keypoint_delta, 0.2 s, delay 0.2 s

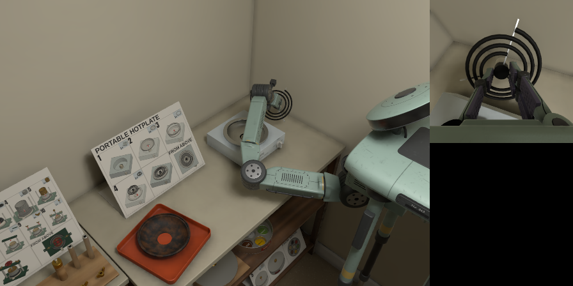R 270 1122 1553, 35 69 63, 89 -3 -46, 31. Camera 1256, 0 66 75, 100 1 0

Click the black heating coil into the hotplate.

R458394471506535447452537475
